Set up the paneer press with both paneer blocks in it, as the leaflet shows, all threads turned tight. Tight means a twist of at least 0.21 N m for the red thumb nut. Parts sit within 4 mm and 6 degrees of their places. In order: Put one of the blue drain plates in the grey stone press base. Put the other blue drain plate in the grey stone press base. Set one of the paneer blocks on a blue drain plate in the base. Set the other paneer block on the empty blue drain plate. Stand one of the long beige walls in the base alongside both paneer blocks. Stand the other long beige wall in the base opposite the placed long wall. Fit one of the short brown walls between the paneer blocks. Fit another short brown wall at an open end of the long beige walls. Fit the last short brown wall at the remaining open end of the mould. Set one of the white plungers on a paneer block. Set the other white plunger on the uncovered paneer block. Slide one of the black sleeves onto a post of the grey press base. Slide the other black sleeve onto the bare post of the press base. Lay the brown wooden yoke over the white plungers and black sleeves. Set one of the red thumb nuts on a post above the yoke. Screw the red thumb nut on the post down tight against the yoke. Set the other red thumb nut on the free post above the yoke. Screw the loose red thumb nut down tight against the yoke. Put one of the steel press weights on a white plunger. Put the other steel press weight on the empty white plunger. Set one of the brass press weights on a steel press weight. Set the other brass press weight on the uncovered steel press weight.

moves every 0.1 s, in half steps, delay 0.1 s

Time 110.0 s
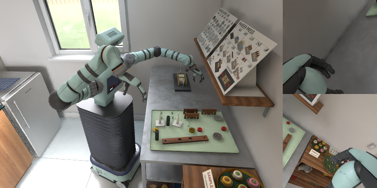C535 R487609406499600500589501454081t513490603i518589604m503590605e404607402 L612692571501600501405500530036t513485604i520437605m505436605e526641619

hold
hold
hold
hold
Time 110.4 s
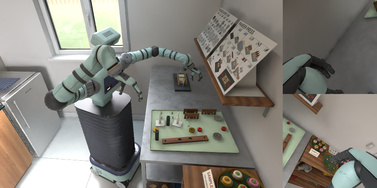C535 R484609406500600500589500454081t513490603i518589604m503590605e405607402 L610691571501600501405501530036t513485604i520437605m505436605e526642618

hold
hold
L494494496
L494490481
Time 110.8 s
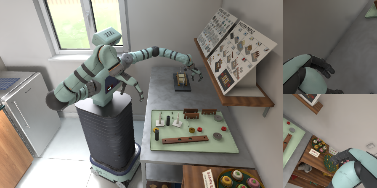C535 R484608406500600500589500454081t513490603i518589604m503590605e405607402 L610691571501600501405501530036t513485604i520437605m505436605e526642619

L489482464500502500500
L483486457500514500500
L479494457500528500500
L477496453500534500500
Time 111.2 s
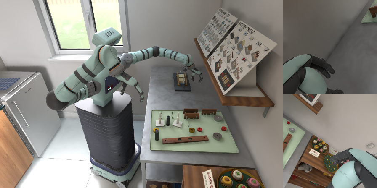C535 R485609406499600500589501454081t513490603i518589604m503590605e405607402 L608689564501600501406501534036t513485604i520437605m505436605e527641617

L478498449498534501500
L476502441498536501500
L473504433500536500500
L472504430500536500500
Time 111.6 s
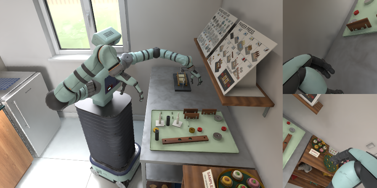C535 R484609406500600500589500454081t513490603i518589604m503590605e405607402 L604690552501600501419501558036t513485604i520437605m505436605e529644614

L472504430500536500500
L470504430501536502500
L470506432499534503500
L472506431498534501500
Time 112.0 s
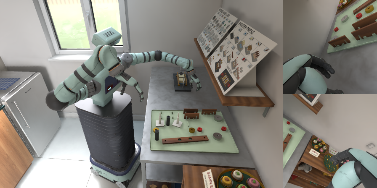C535 R485609406500600500589500454081t513490603i518589604m503590605e405607402 L598691536501600501438500579036t513485604i520437605m505436605e532648607

L472504430500536500500
L472504430500536500500
L472504430498536501500
L472504431498534501500
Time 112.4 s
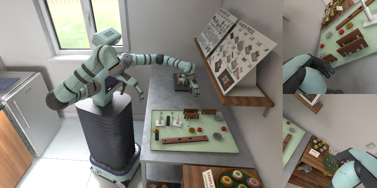C535 R485609406500600500589500454081t513490603i518589604m503590605e405607402 L592693520501600501462500592036t513485604i520437605m505436605e536652597

L472504436500534500500
L474504441500536500500
L477504447500536500500
L479504452500532500500
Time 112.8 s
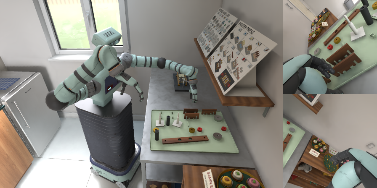C535 R485609406500600500589500454081t513490603i518589604m503590605e405607402 L586695506500600500489500599036t513485604i520437605m505436605e538655584

L482506458500528500500
L483508461500518500500
L485510465
L489506481
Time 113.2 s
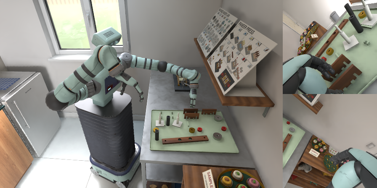C535 R485609405500600500589500454081t513490603i518589604m503590605e405607402 L582697495500600500509500600036t513485604i520437605m505436605e538657572

hold
hold
hold
hold
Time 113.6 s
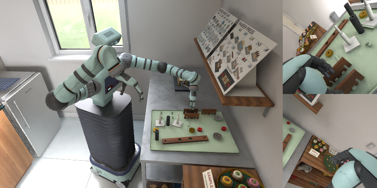C535 R484609405500600500589500454081t513490603i518589604m503590605e405607402 L581698492500600500509500600036t513485604i520437605m505436605e538657570

hold
L499498503
hold
L499496503
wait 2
L499506503t500497500i500503500m500502500
L499516503t500495500i500505500m500504500
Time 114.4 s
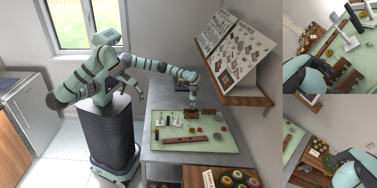C535 R484609405500600500589500454081t513490603i518589604m503590605e405607402 L581698493500600500509500600036t513485604i520437605m505436605e538657570

L499518503t500495500i500505500m500504500
L499514503t500495500i500505500m500504500
L497510503t500496500i500505500m500504500
L497508503t500496500i500505500m500504500
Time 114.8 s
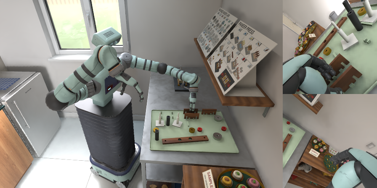C535 R484609405500600500589500454081t513490603i518589604m503590605e405607402 L582702493500600500509500600026t513480604i520442605m505441605e537659569

Lt500496500i500505500m500504500
Lt500496500i500505500m500504500
Lt500496500i500505500m500504500
Lt499496500i500506500m500504500
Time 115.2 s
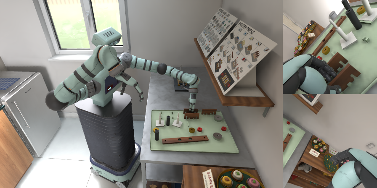C535 R484609405500600500589500454081t513490603i518589604m503590605e405607402 L582704493500600500509500600016t513475604i520448605m505445605e537660569

Lt499496500i500506500m500504500
Lt500496500i500506500m500504500
Lt500495500i500505499m500504500
Lt500500499i499501499m500505500
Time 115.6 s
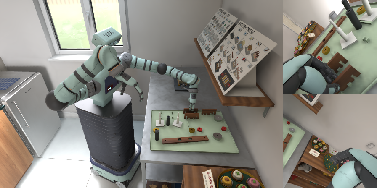C535 R484609405500600500589500454081t513490603i518589604m503590605e405607402 L582704493500600500509500600006t513471605i521454606m505450605e537660569

Lt500500499m500505500
Lm500505500
Lt501495499i499503499m500500499
Lt501486496i499506498m500503497
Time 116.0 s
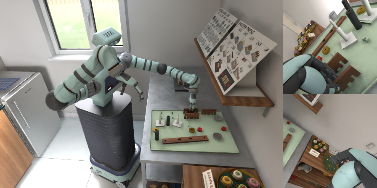C535 R484609405500600500589500454081t513490603i518589604m503590605e405607402 L582704493500600500509500600004t512472604i520455605m505455606e537660569

Lt502479493i498509497m499506496
Lt502480492i498510496m499508496
Lt503482493
Li497511495
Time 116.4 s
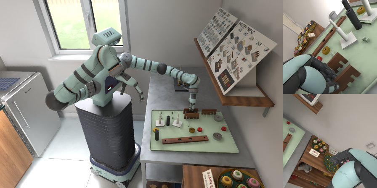C535 R484609405500600500589500454081t513490603i518589604m503590605e405607402 L582704493500600500509500600001t513468604i520455606m505455605e537660569

hold
hold
hold
hold
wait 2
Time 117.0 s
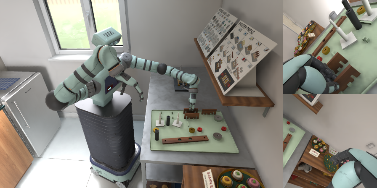C535 R484609405500600500589500454081t513490603i518589604m503590605e405607402 L582704493500600500509500600001t513469604i519455605m505455605e537660569

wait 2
L499476503e504484498
L498452505e507472506
L498430516
L500414530
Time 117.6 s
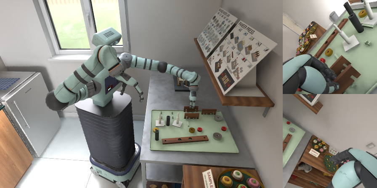C535 R485609405500600500589500454081t513490603i518589604m503590605e405607402 L582697493500600500509500600001t513469604i519455605m505455605e538657571

L500418555
L501432578
L505452596
L506468604
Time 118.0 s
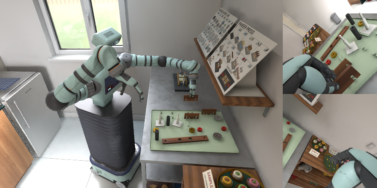C535 R484609405500600500589500454081t513490603i518589604m503590605e405607402 L582681507501600500509500600001t513469604i519455605m505455605e539649581

L505476607
L502478606
L502480606499502503500
L505482607
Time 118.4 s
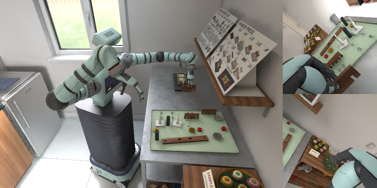C535 R485609406500600500589500454081t513490603i518589604m503590605e405607402 L583676530500600500509500600001t513469604i519455605m505455605e536646599

L505482607
L503482608e478476549
L503480608
L505480607
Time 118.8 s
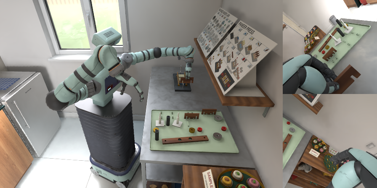C535 R485609406500600500589500454081t513490603i518589604m503590605e405607402 L585671557500600499510501599001t513469604i519455605m505455605e528641615

L504480605503502501500
L504480605
L503482603
L503486603
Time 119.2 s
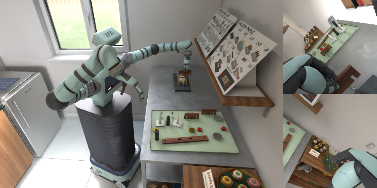C535 R485609406500600500589500454081t513490603i518589604m503590605e405607402 L586668577499600500511500599001t513469604i519455605m505455605e524638620

L503498603501502502500
L504518599e503518497
L502550575e505544496
L500574550e505556496
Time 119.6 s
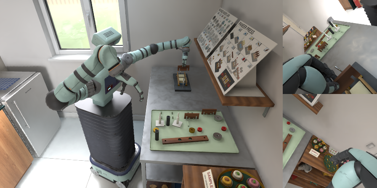C535 R484609406500600500589500454081t513490603i518589604m503590605e405607402 L587670599499600499512501599001t513469604i519455605m505455605e523638623

L499570527e500550496
L497552508e501532497
L496528500
hold
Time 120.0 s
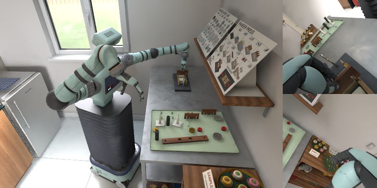C535 R485609406499600500589500454081t513490603i518589604m503590605e405607402 L588685604498600500512500599001t513469604i519455605m505455605e523648623

hold
hold
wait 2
L497496497
L496496495
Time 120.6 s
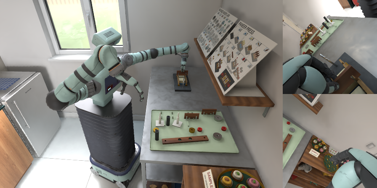C535 R485609406499600500589500454081t513490603i518589604m503590605e405607402 L588685604498600500512500599001t513469604i519455605m505455605e522648623

L497496497
hold
hold
L497502499503500501500
L498506501506500504500
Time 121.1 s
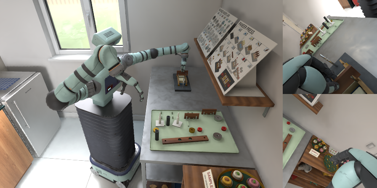C535 R485609406500600500589500454081t513490603i518589604m503590605e405607402 L588685604498600501512499599001t513469604i519455605m505455605e522648623

L498512501
L497518499
L497522499
L497524499
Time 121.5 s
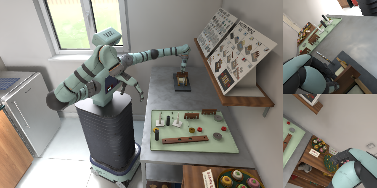C535 R485609406499600500589500454081t513490603i518589604m503590605e405607402 L588689604496600503512498599001t513469604i519455605m505455605e523650622

L496520500
L496514500
L498514501
L498518501
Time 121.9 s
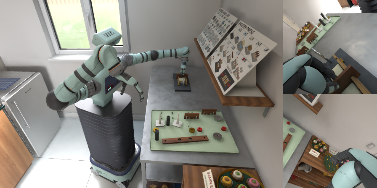C535 R485609406500600500589500454081t513490603i518589604m503590605e405607402 L588694604497600503512498599001t513469604i519455605m505455605e523652622

L497518499
L497516499
hold
L496498500
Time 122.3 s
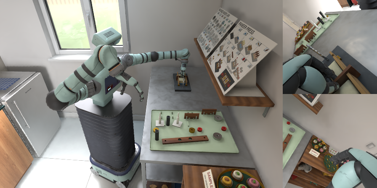C535 R485609406499600500589500454081t513490603i518589604m503590605e405607402 L588699604496600503512498599001t513469604i519455605m505455605e523654621

hold
hold
L497496499t503486495i499508497m500506497
L497498499t501495499i500503499m500502499
Lt500501500i500499500m500499500
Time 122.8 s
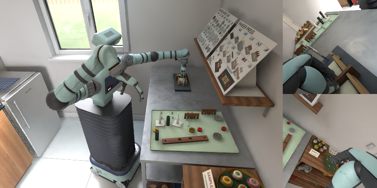C535 R485609406500600500589500454081t513490603i518589604m503590605e405607402 L588699604497600503512498599001t513469604i519455605m505455605e523655621

Lt500501500m500499500
Lt500501500i499498500m500498500
Lt500502500i500498500m500498500
Lt500505500i500493500m500494500
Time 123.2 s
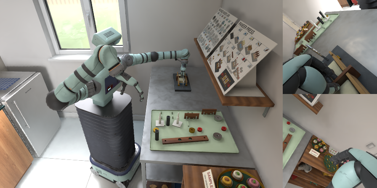C535 R485609406499600500589500454081t513490603i518589604m503590605e405607402 L588699604497600503512498599006t513471605i519453606m505453605e523655621

L497492499t500511500i500488500m500488500
L497476499t500513500i500485500m500486501
L497454499t500509500
L497428493i501494500m501494500
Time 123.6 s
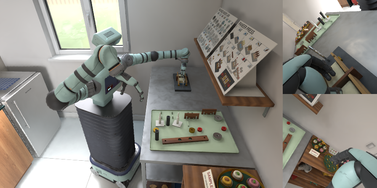C535 R485609406499600500589500454081t513490603i518589604m503590605e405607402 L588695604497600503512498599030t513482605i519440606m505440605e523654621

L494410481
L493416453
L492434427
L491462408497498499500
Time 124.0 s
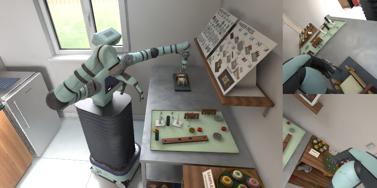C535 R484609406500600500589500454081t513490603i518589604m503590605e405607402 L587678596497600503512497599036t512485605i520436606m506437605e523646622

L490492397
L490510393
L492516392497500499500
L492520392
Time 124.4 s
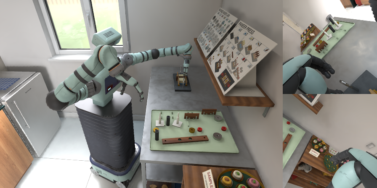C535 R485609406499600500589500454081t513490603i518589604m503590605e405607402 L586677573497600503511498599036t512485605i520436606m506436605e525648619

L490520393
L490520393
L490520393497498497500
L491520395
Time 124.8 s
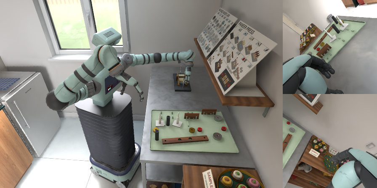C535 R485609406499600500589500454081t513490603i518589604m503590605e405607402 L584682550497600502511498599036t512485605i520436606m506436605e530654610

L491520395
L490518393
L490518393
L491520395498500496500
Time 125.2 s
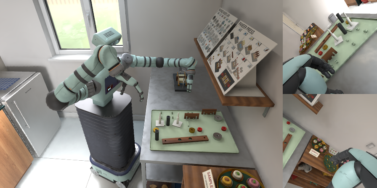C535 R485609406499600500589500454081t513490603i518589604m503590605e405607402 L583687526498600501510499599036t512485605i520436606m506436605e535658596

L491520395
L491520395
L492520397497498499500
L492522397
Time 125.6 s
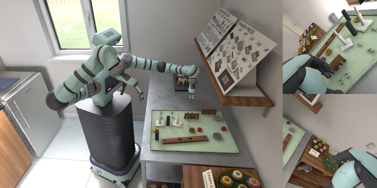C535 R485609406500600500589500454081t513490603i518589604m503590605e405607402 L582692502499600501510499599036t512485605i520436606m506436605e537661578

L492522401498498496500
L492522423
L495522448499500498500
L496512476
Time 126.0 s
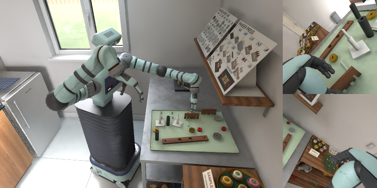C535 R484609405500600500589500454081t513490603i518589604m503590605e405607402 L580697482500600501509499600036t512485605i520436606m506436605e536660559

L498502494
hold
hold
hold
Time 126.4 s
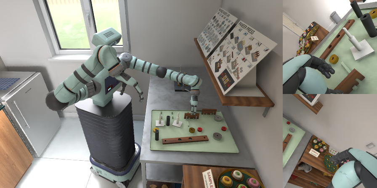C535 R484609405500600500589500454081t513490603i518589604m503590605e405607402 L580699480500600500509500600036t512485605i520436606m506436605e535660555

hold
L498496505
L499496507
hold
hold
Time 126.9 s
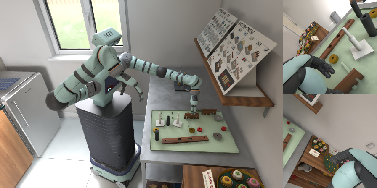C535 R484609405500600500589500454081t513490603i518589604m503590605e405607402 L580699480500600500509500600036t512485605i520436606m506436605e535660556

hold
L499506503t500496500i500504500m500503500
L499516503t500494500i500506500m500505500
L499516503t500494500i500506500m500505500
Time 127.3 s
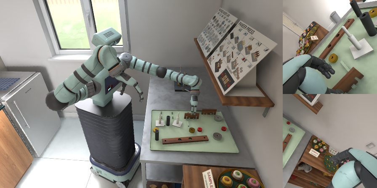C535 R484609405500600500589500454081t513490603i518589604m503590605e405607402 L581700480500600500509500600033t513483605i520438606m506438605e535661556

L499512503t500495500i500506500m500505500
L497510503t500495500i500506500m500505500
L497508503t500495500i500506500m500505500
Lt500495500i500507500m500505500
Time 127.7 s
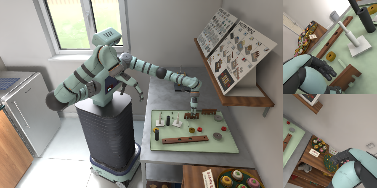C535 R484609405500600500589500454081t513490603i518589604m503590605e405607402 L581703480500600500509500600019t513477605i520446606m506444605e534662555

Lt500495500i500507500m500505500
Lt500495500i500507500m500505500
Lt500495500i500507500m500505500
Lt500494500m500505500
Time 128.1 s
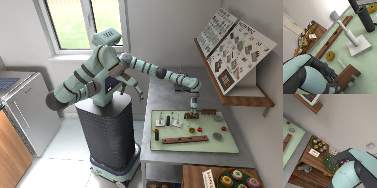C535 R484609405500600500589500454081t513490603i518589604m503590605e405607402 L581704480500600500509500600006t513471605i520454606m506450605e534663555

Lt500499500i499502499m500505500
Lm500505500
Lt501490496i498507497m499503498
Lt502481493i498510497m499505497
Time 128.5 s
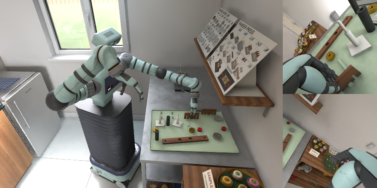C535 R484609405500600500589500454081t513490603i518589604m503590605e405607402 L581704480500600500509500600003t513471605i520455606m506455606e534663555

Lt502475490i497512496m499507495
Li496513495m499508495
Lt502478491
Lt504479491
